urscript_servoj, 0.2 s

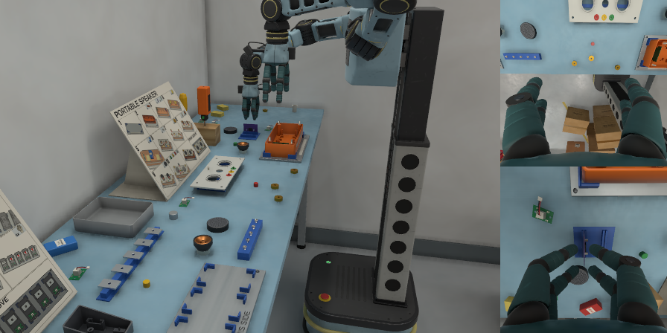R joints 79 39 -100 89 82 -73 -38, 498 -177 85, 0 0 -100, 0 100 0, 15, tips 19 -15 131, 19 15 131, -19 15 131, -19 -15 131. L joints 30 124 -22 134 -61 78 -64, 305 361 313, 0 0 -100, 0 -100 0, 112, tips 19 66 131, 19 -66 131, -19 -66 131, -19 66 131. Torso joints 758. Base. Camera 107 1561 597, 20 -90 -39, -98 -22 -1
servoj([1.3844, 0.6818, -1.7485, 1.5521, 1.4228, -1.2762, -0.6693]) # right
rq_move(222) # right
set_thumb([0.019, -0.015, 0.131]) # right
set_index([0.019, 0.015, 0.131]) # right
set_middle([-0.019, 0.015, 0.131]) # right
set_ring([-0.019, -0.015, 0.131]) # right
servoj([0.5165, 2.1634, -0.3892, 2.3445, -1.0629, 1.3604, -1.1179]) # left
rq_move(0) # left
set_thumb([0.019, 0.066, 0.131]) # left
set_index([0.019, -0.066, 0.131]) # left
set_middle([-0.019, -0.066, 0.131]) # left
set_ring([-0.019, 0.066, 0.131]) # left
set_torso([0.758])
set_base([0.000, 0.000, 0.0000])

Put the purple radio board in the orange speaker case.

servoj([1.3618, 0.6679, -1.7556, 1.5303, 1.4080, -1.2539, -0.6702]) # right
set_thumb([0.019, -0.016, 0.131]) # right
set_index([0.019, 0.016, 0.131]) # right
servoj([0.5154, 2.1627, -0.3883, 2.3438, -1.0630, 1.3608, -1.1177]) # left
set_base([0.000, 0.000, 0.0003])
